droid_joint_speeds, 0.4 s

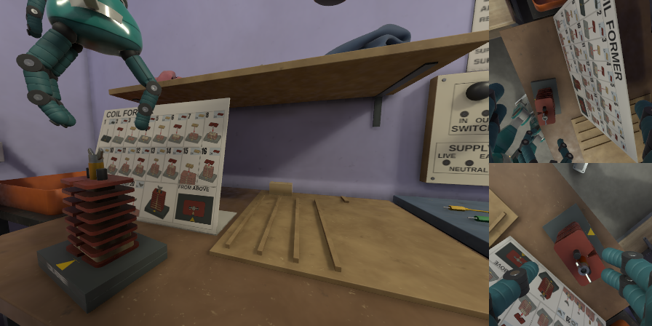R joints 139 17 -71 72 -73 97 149, 417 168 222, -2 1 -100, -48 87 2, 64, tips 0 -41 146, 12 40 147, -12 39 147. L joints 152 72 -89 67 -68 110 -10, 563 292 400, 14 -5 -99, 75 -64 14, 126, tips 0 75 145, 12 -74 147, -12 -74 147. Torso joints 356. Base. Head -3 6. Camera 183 -5 182, 99 -6 -10, -6 -100 0

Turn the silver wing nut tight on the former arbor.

[-0.02, 0.56, 0.10, 1.02, 0.22, -0.06, -0.06, 0.00, 0.000, -0.056, 0.000, 0.000, 0.050, 0.000, 0.000, 0.051, 0.000, 0.00, 0.00, 0.00, 0.00, 0.00, 0.00, 0.00, 0.00, 0.000, 0.000, 0.000, 0.000, 0.000, 0.000, 0.000, 0.000, 0.000, 0.001, 0.000, 0.000, 0.000, 0.00, 0.00]
